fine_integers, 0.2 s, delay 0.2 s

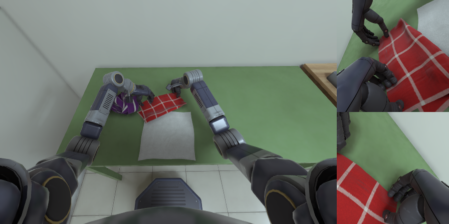R 638 -46 816, 0 0 -100, 91 42 0, 25, tips 15 27 124, 21 67 125, 4 66 125, -13 67 122, -28 70 110. L 568 127 815, 0 0 -100, -45 89 0, 33, tips 15 -23 124, 21 -70 125, 4 -71 125, -12 -70 121, -28 -73 109. Base. Head 0 56. Camera 104 0 1410, 56 0 -83, 0 -100 0
63757,-4580,81564,16966,26429,-29,2521,1504,2668,12435,2118,6738,12519,391,6641,12510,-1261,6673,12164,-2792,7009,10958,56784,12706,81479,7284,-30544,-31,3269,1479,-2283,12441,2052,-7035,12499,427,-7068,12488,-1245,-6971,12136,-2780,-7310,10945,0,0,0,-9,9780

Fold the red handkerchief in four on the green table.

63450,-4760,81388,16980,26429,-22,1293,1462,3244,12439,2119,6005,12527,391,5826,12518,-1263,5854,12169,-2706,6018,10963,56945,12395,81315,7277,-30530,-51,2040,1466,-2979,12450,2051,-6415,12504,429,-6437,12494,-1246,-6173,12139,-2790,-6472,10947,2,-5,0,-9,9780
